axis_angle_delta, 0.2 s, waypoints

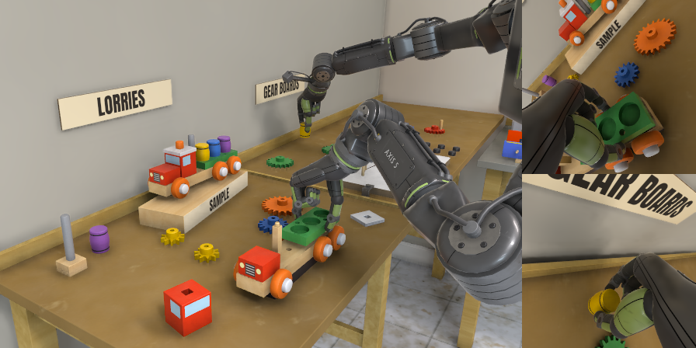R 445 -719 872, 0 0 -100, 31 -95 0, 17, tips 15 25 124, 15 69 125, 6 45 62, -10 42 56, -22 41 51. L 430 -32 868, 3 4 -100, -86 51 -1, 30, tips 15 -18 124, 15 -79 126, 7 -45 63, -10 -43 56, -22 -42 51. Base. Camera 463 780 1244, 7 -94 -34, -100 -8 1

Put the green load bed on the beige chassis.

right position: 0.0 0.0 0.0; rotation: 0.46 0.25 0.85 0.5; gripper: 0.2; thumb: 0.0 1.1 -0.2; index: 0.1 -1.1 -0.2; middle: 0.0 0.0 0.0; ring: 0.0 0.0 0.1; little: 0.1 -0.1 0.1
left position: 0.0 0.0 -0.7; gripper: 1.6; thumb: 0.1 -1.0 -0.2; index: 0.1 1.2 -0.1; middle: 0.0 0.0 0.0; ring: 0.0 0.1 0.0; little: 0.0 0.0 0.0
base: 0.0 0.0 0.0
